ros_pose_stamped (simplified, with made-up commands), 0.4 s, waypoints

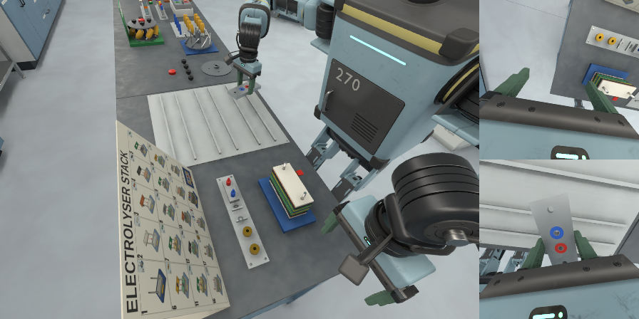R 270 -368 105, 1 -1 -100, 22 -98 1, 56. L 474 335 227, 0 0 -100, -13 -99 0, 110. Base. Camera 713 333 619, -35 -54 -76, -88 48 6
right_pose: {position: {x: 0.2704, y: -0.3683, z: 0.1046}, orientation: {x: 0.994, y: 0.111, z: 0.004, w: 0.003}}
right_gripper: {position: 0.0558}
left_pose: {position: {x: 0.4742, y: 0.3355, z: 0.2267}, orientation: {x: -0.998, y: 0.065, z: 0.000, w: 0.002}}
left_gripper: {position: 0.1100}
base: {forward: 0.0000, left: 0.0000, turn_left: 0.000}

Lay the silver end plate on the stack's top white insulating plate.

right_pose: {position: {x: 0.3055, y: -0.2227, z: 0.1378}, orientation: {x: 0.949, y: 0.315, z: 0.002, w: 0.002}}
right_gripper: {position: 0.0515}
left_pose: {position: {x: 0.4744, y: 0.3357, z: 0.2266}, orientation: {x: -0.998, y: 0.065, z: 0.000, w: 0.001}}
base: {forward: 0.0000, left: -0.0001, turn_left: 0.000}
